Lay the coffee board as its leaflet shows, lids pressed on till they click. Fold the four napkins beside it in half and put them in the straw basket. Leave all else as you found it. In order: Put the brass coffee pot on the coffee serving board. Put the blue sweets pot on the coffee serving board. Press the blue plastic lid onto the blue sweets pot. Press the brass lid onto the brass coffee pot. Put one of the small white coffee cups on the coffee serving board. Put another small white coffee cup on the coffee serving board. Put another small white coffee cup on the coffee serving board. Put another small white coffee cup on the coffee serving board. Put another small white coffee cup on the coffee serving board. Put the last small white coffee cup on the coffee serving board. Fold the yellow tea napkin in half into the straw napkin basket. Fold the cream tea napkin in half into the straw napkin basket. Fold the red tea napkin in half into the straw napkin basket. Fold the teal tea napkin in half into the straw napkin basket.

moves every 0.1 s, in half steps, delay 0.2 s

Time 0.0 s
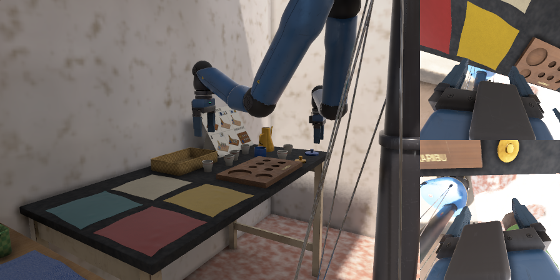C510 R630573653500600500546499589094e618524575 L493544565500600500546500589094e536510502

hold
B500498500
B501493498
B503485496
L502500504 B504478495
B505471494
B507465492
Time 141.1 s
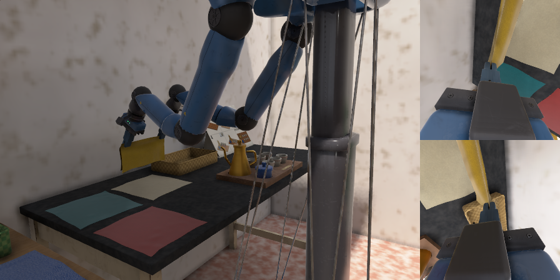C510 R439558630459586530431449551002e533532581 L409558590459586530569551448002e482531514

R461498528 L461496528505500504500
R477498517502500503500 L477496517
R490498507 L490498507
hold
hold
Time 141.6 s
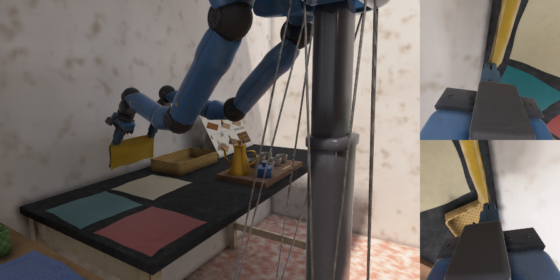C510 R427557639456584532433446550002e524524587 L397557600457584533567554449002e474523521

hold
hold
hold
hold
B500498500
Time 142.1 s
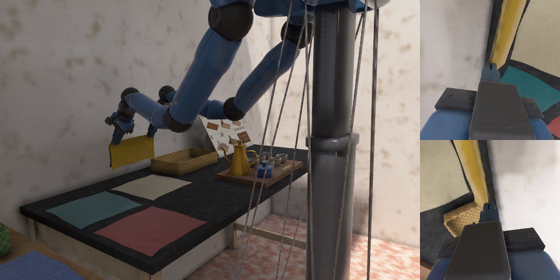C510 R427557639456584533433445550002e524524587 L397557600457584533567555450002e474523521

B500491500
B500480500
B500470500
R507500510 B500461500
B500453500
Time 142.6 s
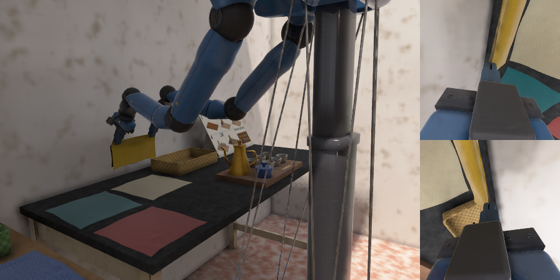C510 R428557641456584533433445550002e526524590 L399557602457584534567555450002e476523524

B500447500
B500444500
B500442500
B500440500
B500441500
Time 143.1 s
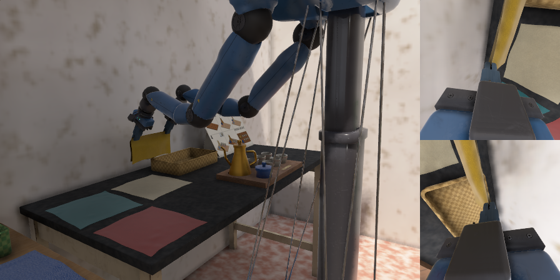C510 R445557664456584533433445550002e542524612 L415557624457584533567555449002e492523546

B501443500
B501448499
B500453500
B500461500
B500469500
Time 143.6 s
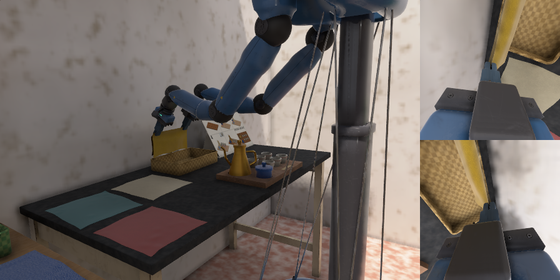C510 R464557691456584532433445550002e561524638 L435557651457584533567555449002e511523572

B500478500
B500488500
hold
hold
hold
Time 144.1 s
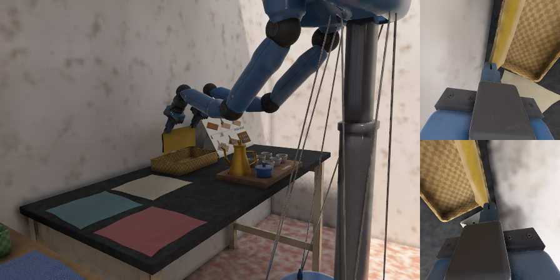C510 R474557703456584532433445550002e570524650 L444557663457584533567555449002e520523584

hold
hold
hold
B500500500
hold
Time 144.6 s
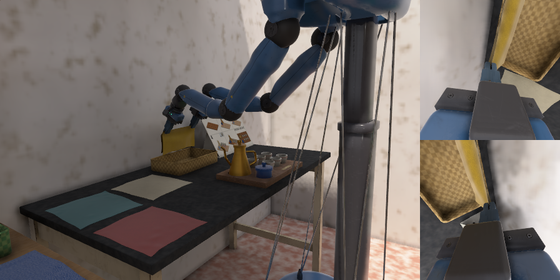C510 R473557702456584533433445550002e570524650 L443557662457584533567555450002e520523584

hold
hold
hold
hold
R498504504 L498504504
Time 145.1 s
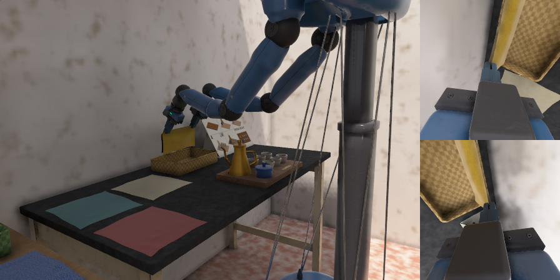C510 R473557702456584533433445550002e570524650 L443557662457584533567555450002e520523584

R493510508 L493510508
R485518513501500502500 L484518512501500502500
R479526518502500503500 L477526519502500503500
R475530521502500503500 L475530521502500503500
R477532522502500503500 L477532522502500503500
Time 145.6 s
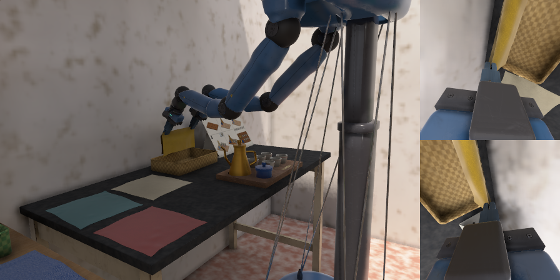C510 R471560704456583533433445550002e569522651 L442560664456584533567555450002e519522585

R481532519 L483534517
R488536511 L488534511
R497536502500500500500 L497536502500500500500
R505536496499500498500 L505534496499500498500
R511530492498500497500 L511532492498500497500
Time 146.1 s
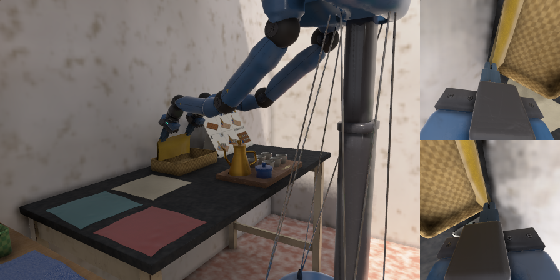C510 R466569709454582534434443549002e564517654 L436569669455582534566557450002e515515589

R514526489496500495500 L516528488496500495500
R518526487496500495500 L518526487496500495500
R519524486496500495500 L518524487496500495500
R519524486496500495500 L519522486496500495500
R519524486496500495500 L519524486496500495500
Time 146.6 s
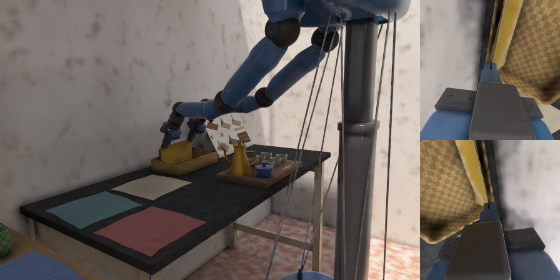C510 R468578707457584532432446551002e565518653 L439578667458585532567553449002e516516589

R519524486496500495500 L519526486496500495500
R519524486496500495500 L518524487496500495500
R518524487496500495500 L517522485496500495500
R518524487496500495500 L518524484496500495500
R519524486496500495500 L519524486496500495500
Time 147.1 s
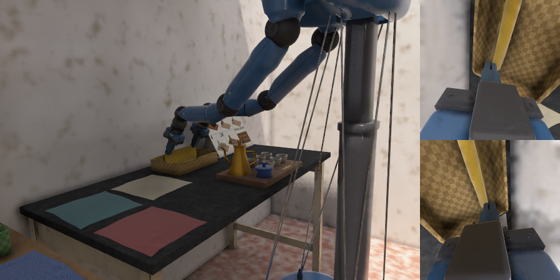C510 R474585703461587529430452552002e568521652 L444585664462588530570548447002e518519587

R519524486496500495500 L518524487496500495500
R518524487496500495500 L518524487496500495500
R518524487496500495500 L519524486496500495500
R519524486496500495500 L519524486496500495500
R519524486496500495500 L517524485496500495500
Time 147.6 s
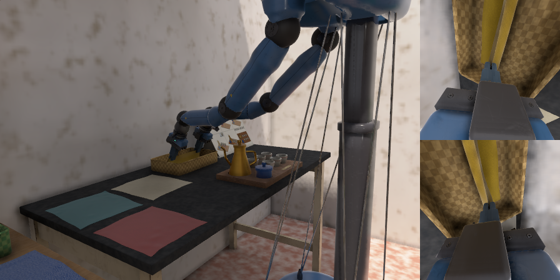C510 R479592699465590526428457554002e570523650 L449592660466590527572543445002e520522585

R519522486496500495500 L518524484496500495500
R518522487496500495500 L519522486496500495500
R516518488496500495500 L518518487496500495500
R514512489496500495500 L514512489496500495500
R511508492498500497500 L510508493496500495500
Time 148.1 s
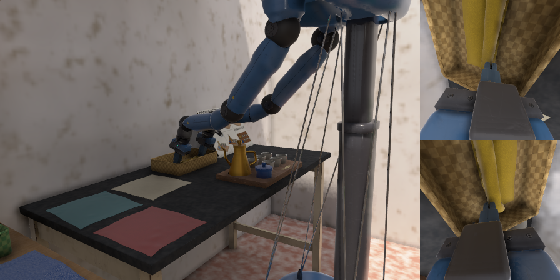C510 R484599695469592522426462555002e572525649 L454599656470593524574538444002e522524583

R506504495498500497500 L506504495
R503502498
hold
hold
hold
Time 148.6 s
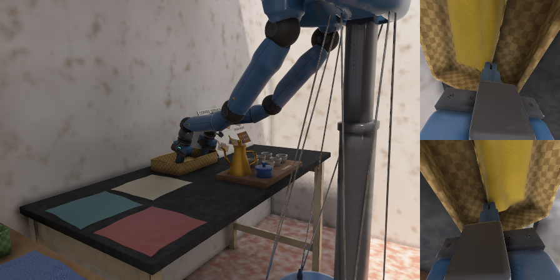C510 R486601694472594520425466556002e573526649 L456601654473594522575534443002e522525582

R500498500500500500522 L500500500498500501522
hold
hold
hold
hold
hold
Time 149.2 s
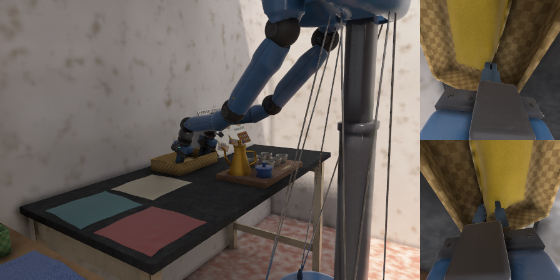C510 R486601694472594520425466556024e573526649 L456601654473594521575534443008e522525583

hold
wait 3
R502494499 L502492499
R503486498 L503486498
R505476496499500498500 L505476496500500497500
R505468494 L506468495498500497500
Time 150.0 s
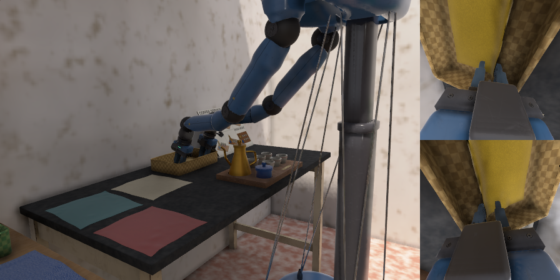C510 R486600693472594520425466556024e573526649 L456600654473594521575534443024e522525582

R505464494498500497500 L506462495498500497500
R508462494496500495507 L508460497498500497507
R508454494495500494500 L508454494495500494500
R511448492493500490517 L513450491493500490517
R518446487489500486500 L518448487489500486500
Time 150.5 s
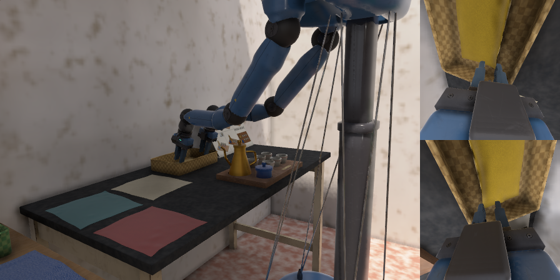C510 R488591692475595518424469557025e575528648 L458590653476595519576531443024e524527581

R524450482486500481506 L524452482486500481507
R531464477483500477500 L531464477483500477500
R533478473482500476503 L534478475482500476500
R529490479486500481500 L527488480483500480500
R519494486491500487500 L518492487489500488500
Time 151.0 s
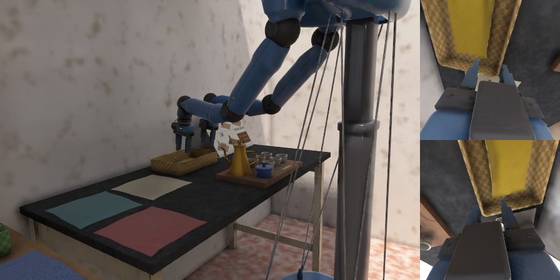C510 R494578687491599506420489560050e572525649 L465578648492599507579511440048e522525583

L510496493495500494500
L503498498499500498503
hold
hold
hold
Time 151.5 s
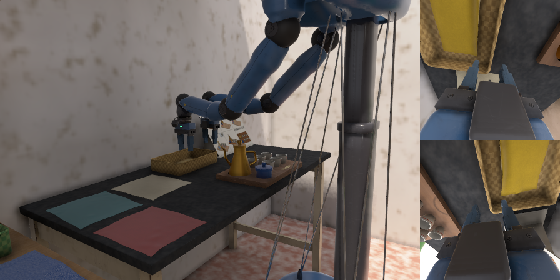C510 R497577685499600500420499560050e570524650 L468577645500600500580500439048e520522585

hold
R502498499
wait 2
R500500500
hold
B500502500
B500509500
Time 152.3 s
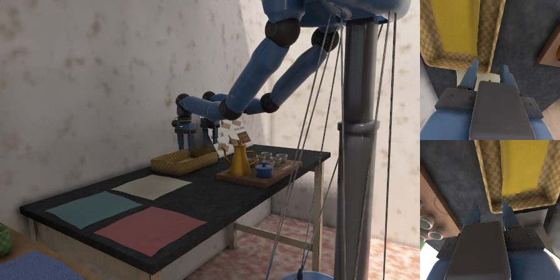C510 R498577685499600500420499560050e570524650 L468577645500600500580500439051e520522585

B500520500
B500530500
B500539500
B500546501
B500552501
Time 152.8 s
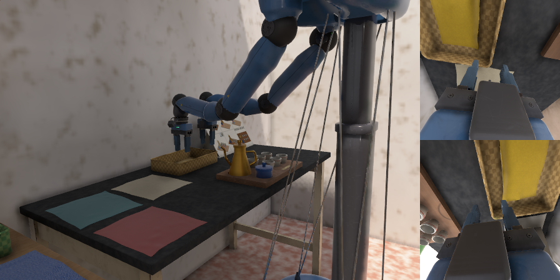C510 R492577677498600500420499560050e566524644 L463577638499600500580500439051e516522578

B501556500
B501559500
B500560500
B500560500
B500558500
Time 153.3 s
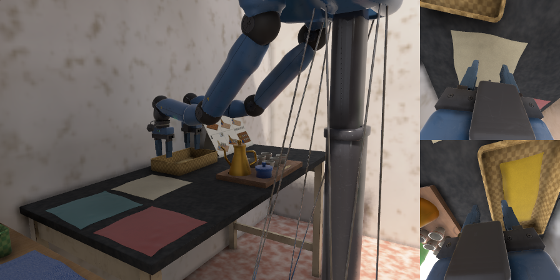C510 R473577652499600500420499560050e548524620 L444577613500600500580500440051e498522555

B500554501
B500548501
B501541500
B501533500
B500524500
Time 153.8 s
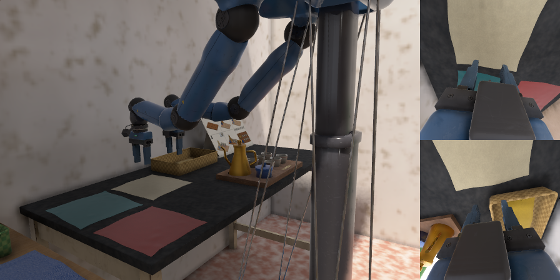C510 R454577627499600500420499560050e529524595 L425577588500600501580500440051e479522529

B500515500
hold
hold
hold
hold
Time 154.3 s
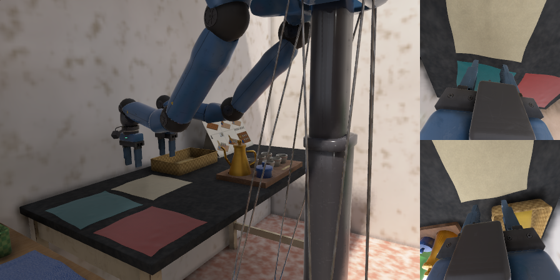C510 R449577620499600500420499560050e522524586 L419577581500600501580500440051e472522520

hold
hold
R498508497 L498508497 B500500500
R500520500 L499520498
R498536501500498500500 L500536500500498500500
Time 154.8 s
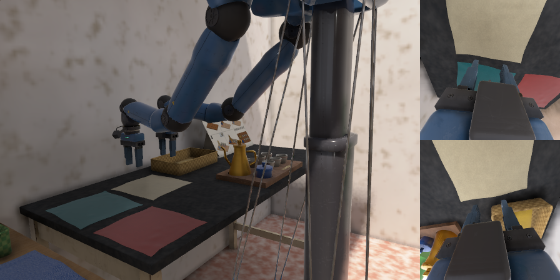C510 R449577620499600500420499560050e522524586 L420577581500600500580500440051e472522520

R495550504 L500550500
R493558500500496500500 L499558498500496500500
R492560499 L496560495
R494558499501498502500 L496558495
R497554500 L500554497500498500500
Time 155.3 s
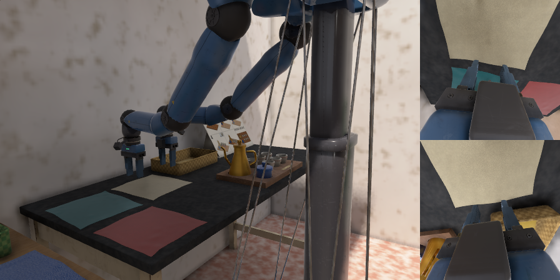C510 R448590621499600500418500558050e521522587 L420590581500600500581500442051e472522521

R498546501 L502548499
R498538501 L501540502
R500530500 L500530500
R500520500 L500518500
R500512500 L500510500
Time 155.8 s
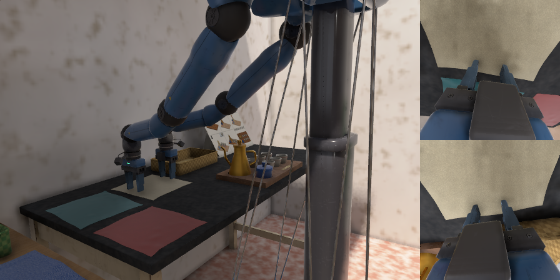C510 R447604621499600500418499557050e516518589 L419604580500600500582500442051e469518523

R500506500 L500506500
L500506500500500500497
L500506500500500500500
hold
L500506500500500500509
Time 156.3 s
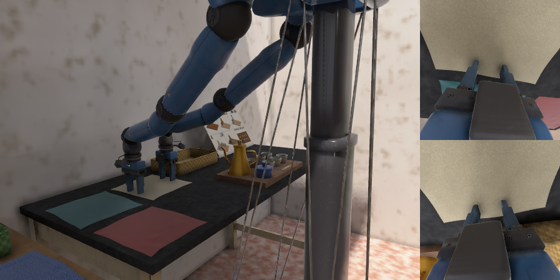C510 R447605621499600500418499557050e514515590 L419605581500600500582500442051e467515525

hold
hold
hold
hold
hold
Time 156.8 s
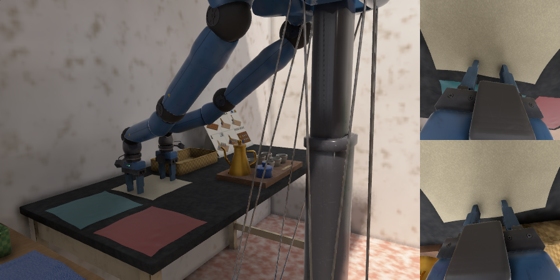C510 R447605621499600500418499557050e514515590 L419605581500600500582500442050e467516525

R500506500500500500490 L500506500500500500490
R500506500500500500490 L500506500500500500490
R500506500498500501490 L500506500502500499490
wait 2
R500506500500500500503
R500506500500500500493 L500506500500500500494
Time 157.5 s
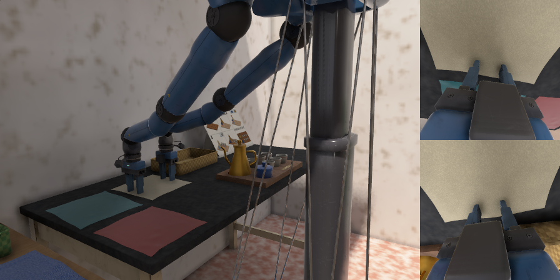C510 R447605621499600500418499557040e514514590 L419605581500600500582500442041e467516525

hold
R500506500500500500490
hold
hold
hold
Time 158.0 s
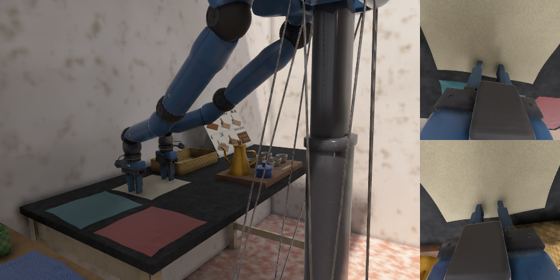C510 R447605621499600500418499557034e514514590 L419605581500600500582500442035e467516525

R498506501500500500493 L500506500500500500491
hold
hold
hold
L500506500500500500504
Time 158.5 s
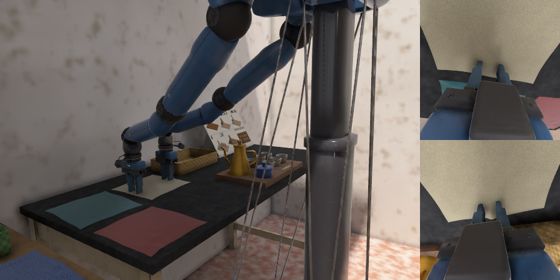C510 R447605621500600500418500557027e513514590 L419605581500600500582500442035e468516525

L500506500500500500503
R500506500500500503492 L500506500500500500494
hold
L502506499500500500490
L500506500500500500490
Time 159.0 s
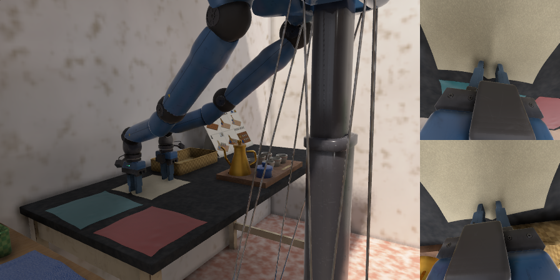C510 R447605621499600500418499558027e514515590 L419605581500600500582500442029e468516525

hold
hold
hold
R498506501500498500493 L498506501502500499493
hold
R498506501500500500500
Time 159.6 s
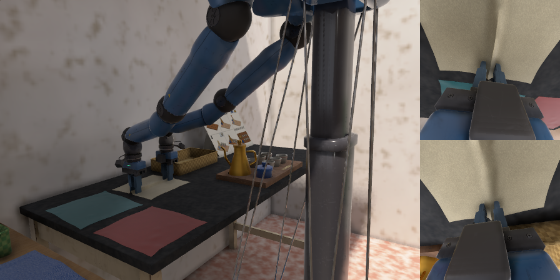C510 R447605620499600500418499558020e514515590 L419605580500600500582500443020e468516525

hold
R498506501500500500493 L499506498500500500493
R498506501500500500493 L499506498500500500493
R500506503500500500505 L499506498500500500505
hold
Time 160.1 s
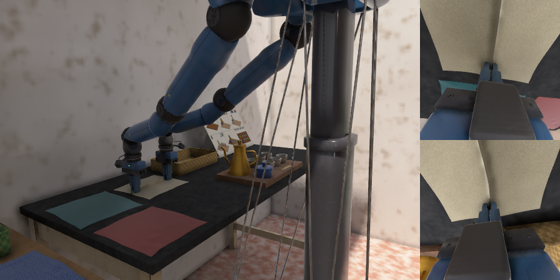C510 R447605620499600500418499557004e514514590 L419605581500600500582500443003e468516525

R501506502500500500495 L499506498500500500495
hold
R501506502
hold
hold
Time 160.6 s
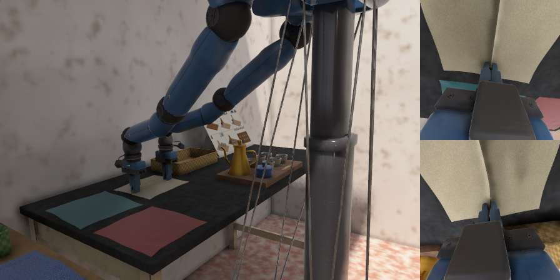C510 R447605621499600500418499557007e514514590 L419605581500600501582501443002e468516525

hold
hold
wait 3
R501500502501500502500 L500500500
R501492502 L500492500
R501478502501500502500 L499478498502500503500
